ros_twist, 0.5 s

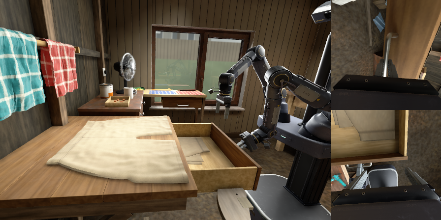R 507 -89 862, 0 0 -100, 0 -100 0, 110. L 477 65 689, 82 -2 -57, 57 0 82, 12. Base. Camera 976 817 1156, -11 -95 -28, -99 10 4

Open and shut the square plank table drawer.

right_twist: {linear: {x: 0.000, y: 0.000, z: 0.000}, angular: {x: 0.00, y: 0.00, z: 0.00}}
right_gripper: {position: 0.110}
left_twist: {linear: {x: -0.025, y: 0.000, z: 0.000}, angular: {x: 0.00, y: 0.00, z: 0.00}}
left_gripper: {position: 0.000}
cmd_vel: {linear: {x: 0.000, y: 0.000}, angular: {z: 0.000}}
